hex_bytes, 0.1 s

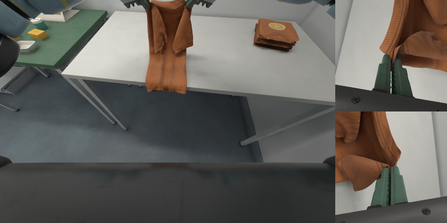R 81 155 540, -35 70 62, 1 -66 75, 2. L -78 157 541, 34 71 61, -1 65 -76, 4. Base. Head 0 60. Camera 1167, 0 87 50, 100 0 0

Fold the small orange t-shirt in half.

8237677A77EC7FB7FFFA481C8947AB8127FE804F8C800800800800800
